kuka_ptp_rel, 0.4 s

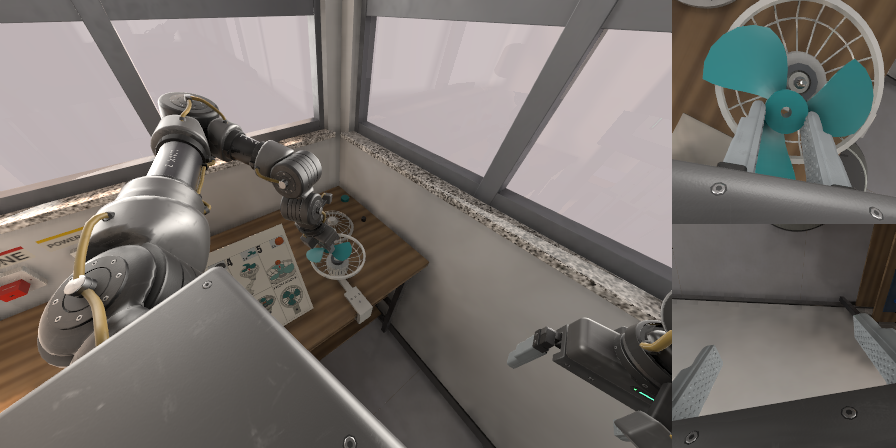R joints 127 23 -107 139 -63 20 -153, 355 -152 336, 0 0 -100, 0 100 0, 110. L joints 103 59 -118 137 -68 -26 -17, 427 351 191, 33 -1 -94, 0 -100 1, 30. Torso joints 812. Base. Head 40 45. Camera 113 53 711, 55 45 -70, 64 -77 0

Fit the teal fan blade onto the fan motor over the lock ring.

R: PTP_REL {A1 0.03, A2 -0.13, A3 0.06, A4 0.02, A5 0.02, A6 0.03, A7 0.16}
L: PTP_REL {A1 -0.37, A2 -0.18, A3 0.06, A4 -0.12, A5 0.14, A6 -0.28, A7 0.03}
L: GRIP(0.9)
